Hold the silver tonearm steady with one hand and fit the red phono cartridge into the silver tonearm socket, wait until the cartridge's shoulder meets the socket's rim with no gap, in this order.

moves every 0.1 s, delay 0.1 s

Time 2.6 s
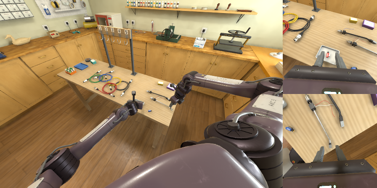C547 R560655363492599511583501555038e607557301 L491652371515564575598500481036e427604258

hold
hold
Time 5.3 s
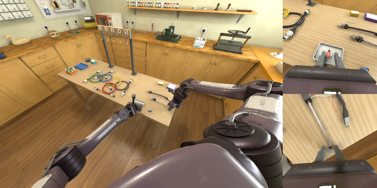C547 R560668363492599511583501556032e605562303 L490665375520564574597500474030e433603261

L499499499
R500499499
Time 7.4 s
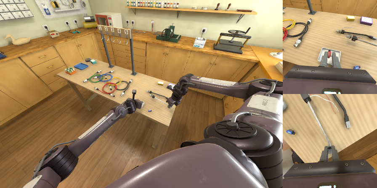C547 R555659363490599510586503552011e605561303 L490650372517564575595509471014e426602260

R485481498497506502500 L498485492504506515500
R485483498496506503500 L499487492504507516500
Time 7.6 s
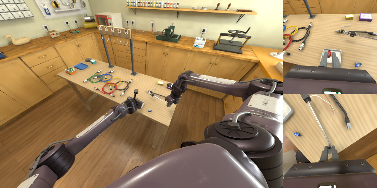C547 R552654362489599508588505548011e605561304 L489647371513564576592521467014e424599261

R485485498496508504500 L498487492504507516500
R485487498496509504500 L498486492504507516500
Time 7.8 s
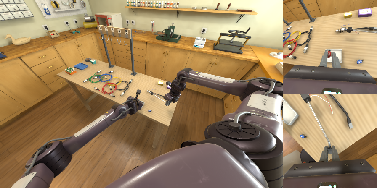C547 R548651362487599505590509543011e604561305 L489644369509563577587533463014e422597262

R484488498495509504500 L499486491504507516500
R484488498495510504500 L499486491504506516500
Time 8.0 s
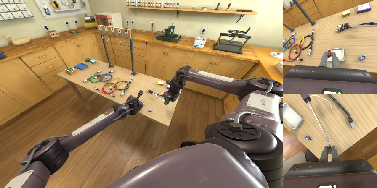C547 R545648362485599503592513536011e603561306 L489641367506561579580545459014e420594264

R484488498495510505500 L498486492503506516500
R485488498495510505500 L498486492503507516500
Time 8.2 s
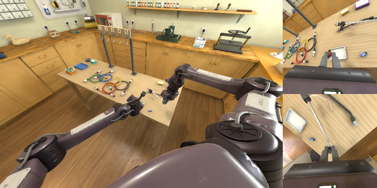C547 R542646362482598500594518528011e602562307 L489638366502560580571555457014e419591265

R485488498495510504500 L499486492504507516500
R484488498495510504500 L499486492504507515500
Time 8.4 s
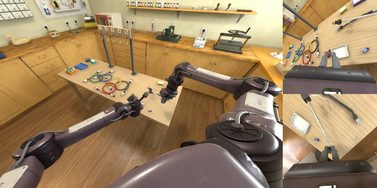C547 R538643362478597498596522519011e601563308 L489635364500558582561565455014e418587267

R484489498495510504500 L499486492504507515500
R483489498496510505500e494500507 L498486492504506516500
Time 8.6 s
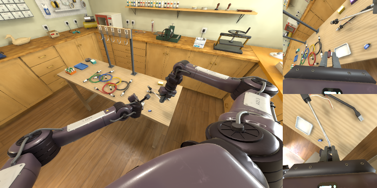C547 R535641362475597495596526511011e600563309 L488632363497555584550573454014e417584268

R484489498496510505500 L499486491504506516500e500487505
R485489498495510505500 L500485491504507516500
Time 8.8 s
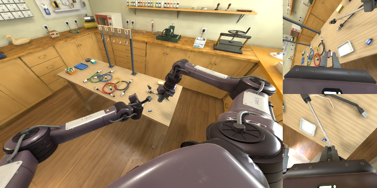C547 R530639362470595494595530500011e599563310 L488629361494551586535582454014e416579270

R484489498495510505500 L499485492504507516500
R484488499495510504500 L499486492504507516500
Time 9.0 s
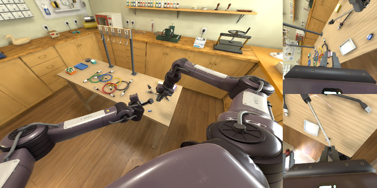C547 R527636362466594493594534491012e598564311 L488626359493547588522587455014e415575271

R484489498495510504500 L499486492503507516500
R484489498495510504500 L499485492503506516500
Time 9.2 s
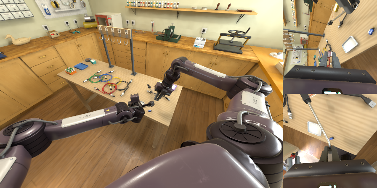C547 R524634362463593492592535484012e598564311 L488624358492545589512589456014e415573272

R484489498495510505500 L500485491504506516500
R484489499496510505500 L501485491504507516500e507475507
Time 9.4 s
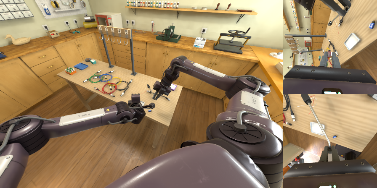C547 R521632361460591491590537476012e597564312 L488620356491542591499591458014e415569272

R485489499496509504500 L500486492504507516500e506475506
R485488499495509504500 L499486492504506516500e504481505
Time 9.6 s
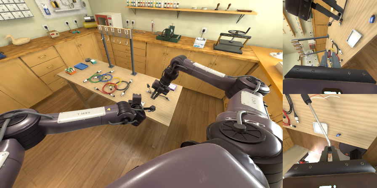C547 R517630361456589491586539468011e597565312 L488617355492537592485591462014e416563274

R484488499495510505500 L499486491504506515500e506479504
R484489498495510505500 L500485492504507515500e508474504
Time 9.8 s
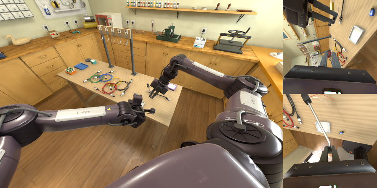C547 R514627362452587491582541460011e596565313 L488614353492534594472590466014e417559275

R484488499495510504500 L500485492503507516500e508476503
R484488499495510504500 L500486491504506516500
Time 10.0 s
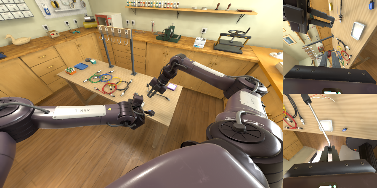C547 R510625362448585491577541452011e596565313 L488611352494530595459586470014e418553276

R484488499496510505500 L500486491504506516500
R484488499496510505500 L501486492504507515500e513472502
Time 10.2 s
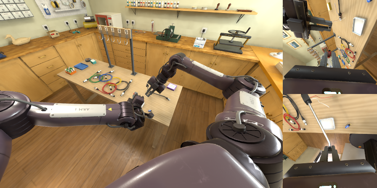C547 R507623362445583492572542444012e596566313 L488608350495526596447581475014e420548276

R485488499495510504500 L502489494503506514500e515474500
R486490498495509504500 L503493497502505512500
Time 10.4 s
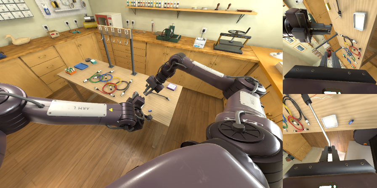C547 R503620362442581493565542437012e596566313 L489605349497523597437575481014e422543276

R488491499496508504500 L505500503502503508500
R490492499497506503500 L507505508502502504500
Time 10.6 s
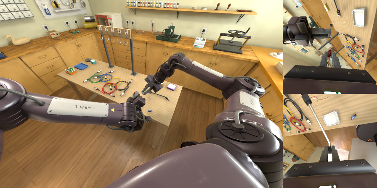C547 R500618362439579494560541431012e596566313 L489604349499521598430570484014e425539276

R493494499498504502500 L508509510
R495496499499503501500 L508510510
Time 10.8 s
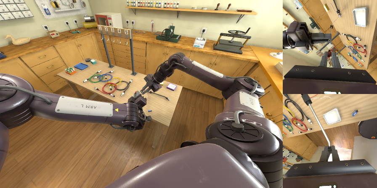C547 R499617362437577495556541428011e596567313 L491606351499520598428568486014e429537277

L506508507
L503504504
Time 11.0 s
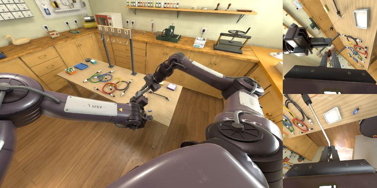C547 R498616362436577496554540426011e595567313 L493609354499520598428568485014e433538278

L502501501
hold
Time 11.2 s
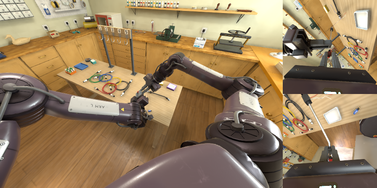C547 R498616362436577496554541426011e595567313 L494610355499520598429568485014e434538278

hold
hold
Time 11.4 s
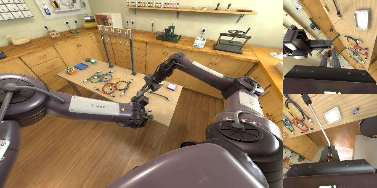C547 R498616362436577496554541426011e595567313 L494610355499520598429569485014e434538278

hold
hold
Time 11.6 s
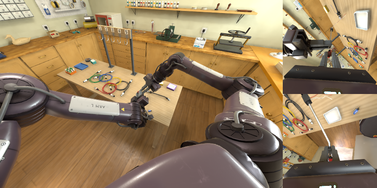C547 R498616362436577496554541426011e595567313 L494610355499520598429568485014e434538278

hold
hold
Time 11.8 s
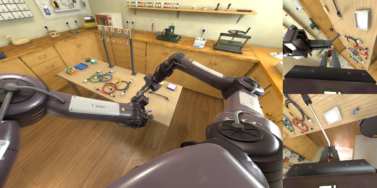C547 R498616362436577496554541426011e595567313 L494610355499520598429568485014e434538278

hold
hold
